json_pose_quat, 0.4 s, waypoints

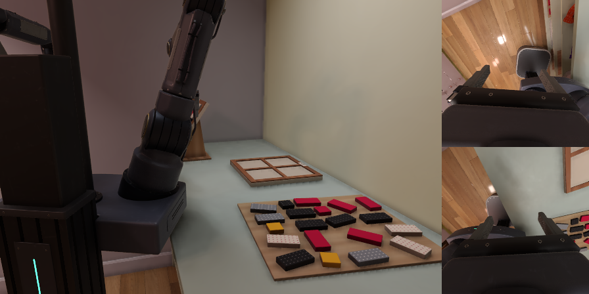R 361 -161 278, 0 0 -100, 11 -99 0, 98. L 341 287 313, 0 0 -100, 0 -100 0, 110. Base. Camera -722 -454 436, 96 13 -25, 14 -99 -1
{"right": {"position": [0.361, -0.161, 0.278], "rotation": [0.002, -0.999, -0.053, 0.002], "gripper": 0.098}, "left": {"position": [0.341, 0.287, 0.313], "rotation": [0.001, 1.000, 0.000, -0.001], "gripper": 0.110}, "base": [0.000, 0.000, 0.000]}

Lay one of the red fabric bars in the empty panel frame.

{"right": {"position": [0.347, -0.258, 0.245], "rotation": [0.001, -0.993, -0.120, 0.002], "gripper": 0.090}, "left": {"rotation": [0.000, 1.000, 0.000, -0.001]}}
